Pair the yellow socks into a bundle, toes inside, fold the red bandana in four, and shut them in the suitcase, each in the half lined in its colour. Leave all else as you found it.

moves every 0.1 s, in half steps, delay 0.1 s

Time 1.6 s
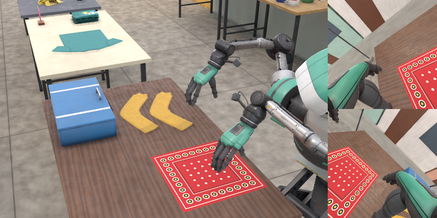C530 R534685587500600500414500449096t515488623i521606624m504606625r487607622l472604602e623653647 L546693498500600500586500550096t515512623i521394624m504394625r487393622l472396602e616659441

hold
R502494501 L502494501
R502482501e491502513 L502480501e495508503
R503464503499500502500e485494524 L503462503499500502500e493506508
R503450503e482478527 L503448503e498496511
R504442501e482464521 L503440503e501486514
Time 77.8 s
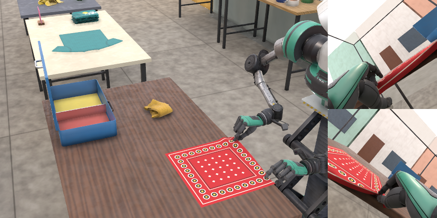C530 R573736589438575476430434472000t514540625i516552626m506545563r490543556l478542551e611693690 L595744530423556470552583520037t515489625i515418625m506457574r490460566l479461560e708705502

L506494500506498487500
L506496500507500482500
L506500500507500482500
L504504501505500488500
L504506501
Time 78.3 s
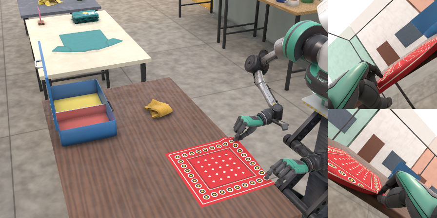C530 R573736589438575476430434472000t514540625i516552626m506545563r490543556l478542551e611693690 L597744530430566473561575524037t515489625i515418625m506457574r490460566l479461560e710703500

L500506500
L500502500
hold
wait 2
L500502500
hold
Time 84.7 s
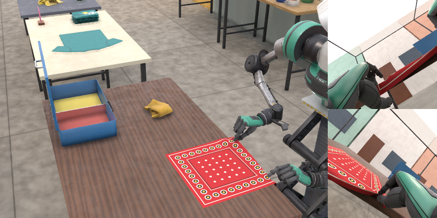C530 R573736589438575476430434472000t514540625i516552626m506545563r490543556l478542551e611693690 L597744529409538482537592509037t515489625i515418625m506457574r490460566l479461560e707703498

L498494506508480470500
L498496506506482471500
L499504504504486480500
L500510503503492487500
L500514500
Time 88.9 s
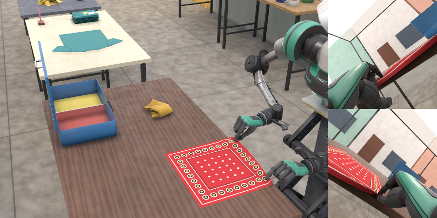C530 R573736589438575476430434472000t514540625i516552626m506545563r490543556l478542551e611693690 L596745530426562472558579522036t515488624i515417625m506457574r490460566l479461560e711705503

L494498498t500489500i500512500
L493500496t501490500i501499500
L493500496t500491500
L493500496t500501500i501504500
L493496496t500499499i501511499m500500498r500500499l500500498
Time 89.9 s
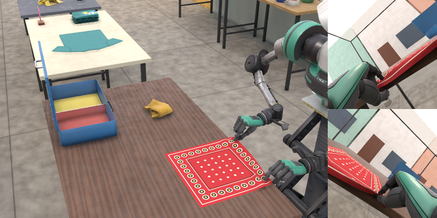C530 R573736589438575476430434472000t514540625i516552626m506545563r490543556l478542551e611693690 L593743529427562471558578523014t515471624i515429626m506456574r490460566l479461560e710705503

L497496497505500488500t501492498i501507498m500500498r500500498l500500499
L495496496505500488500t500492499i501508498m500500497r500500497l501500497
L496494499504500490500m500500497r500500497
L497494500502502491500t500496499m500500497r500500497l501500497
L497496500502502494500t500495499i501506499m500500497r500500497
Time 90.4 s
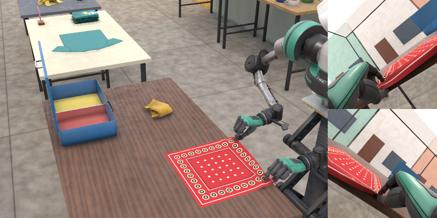C530 R573736589438575476430434472000t514540625i516552626m506545563r490543556l478542551e611693690 L593742529433569474564572525005t515465624i515433625m506456571r490460563l479461557e710704501

L497498497503500497500m500500497r500499498l500499498
Lr500499498
Lt500495499i500505499l500499499
Lm500500499
L498502499t500494498
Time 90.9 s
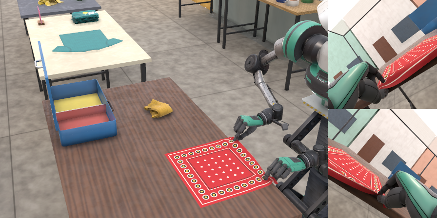C530 R573736589438575476430434472000t514540625i516552626m506545563r490543556l478542551e611693690 L593741529434571475566571526004t515465624i516436625m506456568r490459560l479460555e710704501

hold
L498500499501500498500i501505499
L500496500501500496500
L502492501501500496500
L503488503501500496500
L504488501501500496500
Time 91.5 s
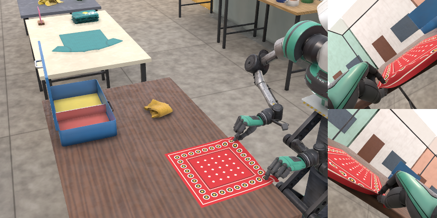C530 R573736589438575476430434472000t514540625i516552626m506545563r490543556l478542551e611693690 L593740529436572475567569526000t515462623i516439624m507456567r490459560l479460555e710704501

L504488501501500496500
L502488501
L502488501t501498500i500502500r499499499l500500499
L498488499t501497499i500503499m500499499r499499498
L497492497t500496499i500504499m500499498l500499498
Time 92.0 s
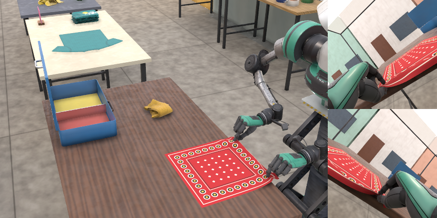C530 R573736589438575476430434472000t514540625i516552626m506545563r490543556l478542551e611693690 L594737529437574476569567527000t515459622i516441624m507456567r490459560l479460554e711703500

L496494499t500495499i500505499m500500497r500499498
Lm500500497r500499498l500499498
Lr500499498
Lt501495498i501505498m500499499
hold
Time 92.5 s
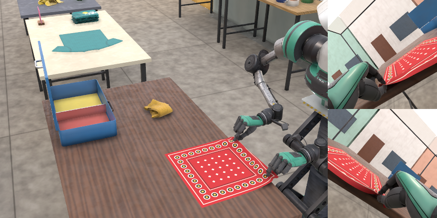C530 R573736589438575476430434472000t514540625i516552626m506545563r490543556l478542551e611693690 L593736529438574476569567527000t516456622i516443624m507456564r490458557l478458552e710703500

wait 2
Lt500495499m500500499
hold
R494494498500502497500 L494494498501500496500
R487484494502502494500 L487484494502500494500i501506498
R472468489506500487500 L471466488506500487500
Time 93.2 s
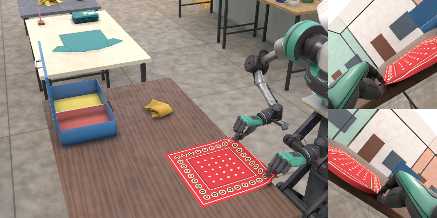C530 R571735589440576477429435473000t514540625i516552626m506545563r490543556l478542551e611693690 L592735529439576476570565527000t516455622i516443624m507455562r490457556l478458551e709703499

R458454485509500481500 L458452482509500481500e456498478
R445440481509500474500 L446438480509502474500e436498473
R440436477511500472500 L440434477511502472500e420498476
R437434475511500472500 L436432479512502471500e409498482
R437436475511500472500 L435432478512500471500e400494487
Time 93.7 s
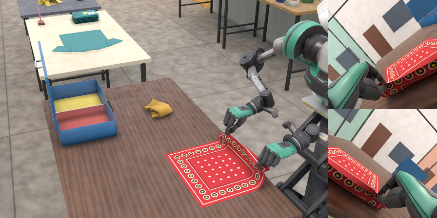C530 R560723585454587483419451468000t514540625i516552626m506545563r490543556l478542551e604689688 L581723524454587482581550531000t516455622i516443624m507455562r490457556l478458551e698703495

R436438476511502469500 L435434478512500471500
R434440475511500469500 L433440476512502471500
R430450471511500469500 L429450472512502471500
R423460470512500471500e449478437 L424462471512502471500
R420480467512500471500e454478431 L420480470512500471500
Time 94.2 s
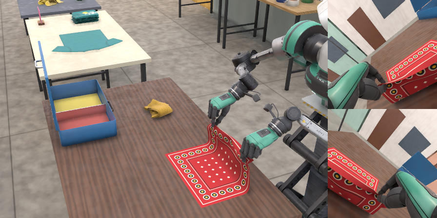C530 R542709578480598493409479465000t514540625i516552626m506545563r490543556l478542551e589683673 L563708517480598492591522535000t516455622i516443624m507455562r490457556l478458551e667699495

R417496468511500472500e459480428 L416498469512500471500
R417514468509500471500 L414514468512500471500
R416528469509502471500 L416530469511500472500
R420540470511502472500 L420544470511500472500
R427550471511500472500 L426554473511500472500
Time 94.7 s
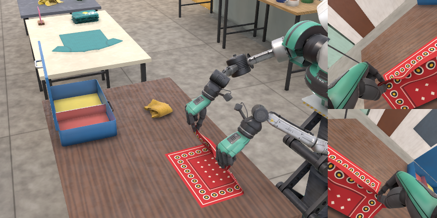C530 R524712571503600501407503464000t514540625i516552626m506545563r490543556l478542551e581679658 L545711511503600501593497536000t516455622i516443624m507455562r490457556l478458551e647691500

R436558476509500474500 L436562476509500474500
R443562480510502477500 L445564478508500475500
R456554486507502482500 L459556483506500481500
R472540492506500487500 L474540488503500487500
R486522498 L488524492
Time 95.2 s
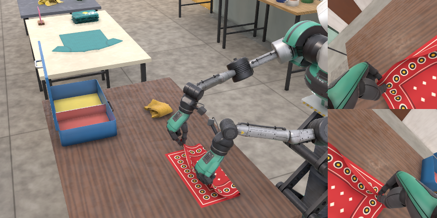C530 R511725566524597509410526465000t514540625i516553626m506545563r490543556l478542551e579674635 L532724506525596510590474534000t516455622i516443624m507455562r490457556l478458551e628677512

R496510499 L497510497
hold
hold
hold
hold
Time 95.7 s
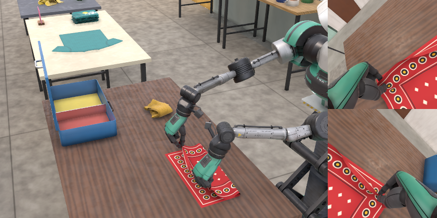C530 R510727565525596510410527465000t514540625i516553626m506545563r490543556l478542551e579673630 L531726505526596510590473534000t516455622i516443624m507455562r490457556l478458551e625674515

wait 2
L501500498501500498500
Rt502505498i501495498m500499501r500500501l500500501 Lt500504501i500499500m500500502r500500501l500501501
Rt501483501i499518502m500499505r500500503 Lt499524504i498482503m500503504r500503503l500500503
Rt501468501i498532501m500499509r500499506l501498504 Lt500539503i499467502m500501509r500503506l501502507
Rt501465500i498536500m500499506r500498508l501498507 Lt500539501i499468501m499501509r500502508l501501504
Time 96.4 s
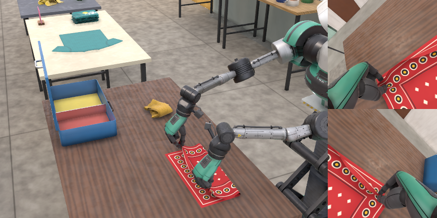C530 R510727565525596510410527465000t514538625i517554626m506544565r490543557l478542552e579673630 L531726505526596510590472534000t515461624i516439625m507456564r490458558l478459552e625673515

Rt500473498i499526498m500500502
Ri500513498m500500504r500498503l500499504 Li500493499m500500504l500500502
Rt500494499r500500502
Rr500500501
Rr500500501
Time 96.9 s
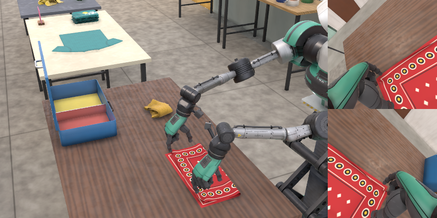C530 R510727565525596510410527465053t515500624i515593625m506543574r490540565l478539559e579673631 L531726505526596510590472534053t515500625i515407626m506457574r490460566l478460558e625673515

Ll501501501
R500498500 L499498502499500502500
R498496499499500502500 L497496500
R494488498496500507500 L494490498496498507500
R490478496495500515500 L491480495495498515500
R494462498493500520500 L495462493493500520500
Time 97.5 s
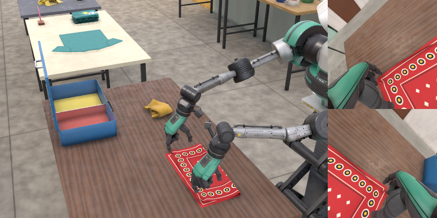C530 R509726565522597508409524465053t515500624i515593625m506544575r490540566l478539559e579673632 L530725505523597509590476535053t515500625i515407626m507457574r490460566l479461560e627675514

R502448494491498526500 L502442494492502525500
R519446484490494523500 L525436487492506525500
R536454468493486518500e498502527 L551440478493514520500
R551474447496480507500 L575454462497522513500e580532426
R559488429499474502500 L593464451499528507500
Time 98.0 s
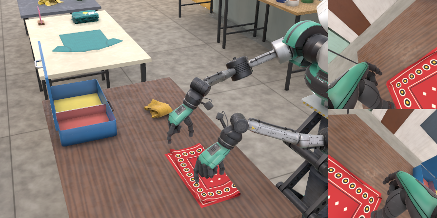C530 R511715562505600503408506460053t515500624i515593625m506544575r490540566l478539559e578675640 L533713502505600502595494532053t515500625i515407626m507457574r490460566l479461560e636683504

R564502420501470498500 L601472445500532503500
R565504419503470497500 L604474444502534501500
R567504420503470497500 L604474444503534500500
R567502420503470497500 L601472445503532500500
R567502420501470498500 L596474448500530500500
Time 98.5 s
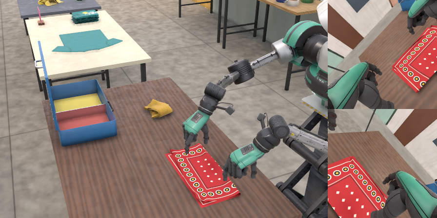C530 R528714541505600505422507437053t515500624i515593625m506544575r490540566l478539559e580675629 L560704488501600500600499504053t515500625i515407626m507457574r490460566l479461560e664686485

R567502420501470498500e511492451 L586476453500528500500
R563504425501470498500 L565484464502522501500
R559502429501472498500 L541490477503514500500
R547504443500478497500 L518496489
R533502459500486497500
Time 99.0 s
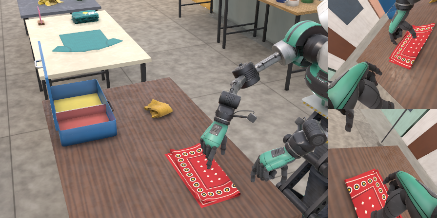C530 R543715523505600507439508421053t515500624i515593625m506544575r490540566l478539559e583674619 L576700480500600500599500486053t515500625i515407626m507457574r490460566l479461560e676684480

R517500480500492500500 L500500500
L502500501500502500500
R500500500 L502500501
hold
hold
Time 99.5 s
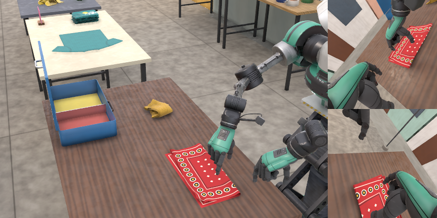C530 R547715518505600507445509417053t515500624i515593625m506544575r490540566l478539559e584673615 L577700479500600500599500484053t515500625i515407626m507457574r490460566l479461560e676684480

R498516499
R497538500
R496564499
R496578499498500499500
R496576499
